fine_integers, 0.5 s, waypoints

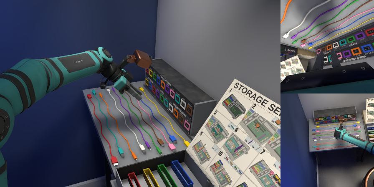R 760 -164 141, 21 -67 -71, 96 29 0, 22. Camera -97 -401 641, 85 23 -48, 27 -96 2
75960,-16354,14137,14523,19633,-5956,2249

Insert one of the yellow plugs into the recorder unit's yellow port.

86583,-13658,11609,8260,21991,-3560,2249
